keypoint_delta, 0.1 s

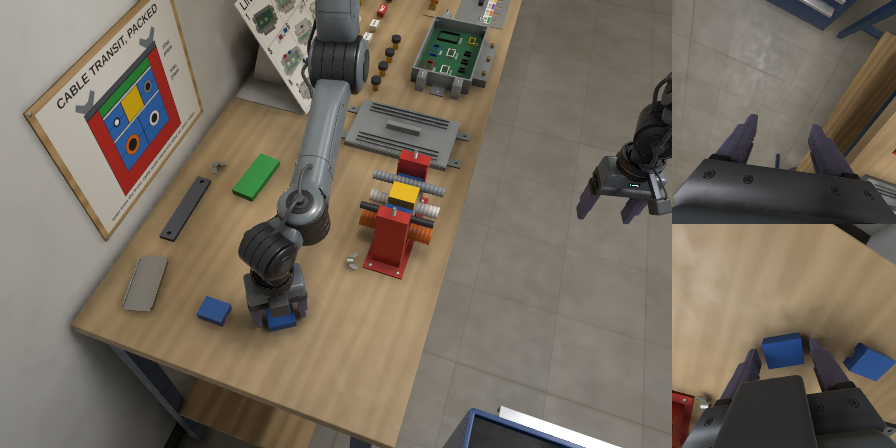R -100 871 421, 0 100 0, -97 0 -25, 69. L 493 774 577, 0 100 0, -99 0 13, 70. Base. Camera 894, 0 81 58, 100 0 0

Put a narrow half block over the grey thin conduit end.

R500500500462500490539500510 B500500500
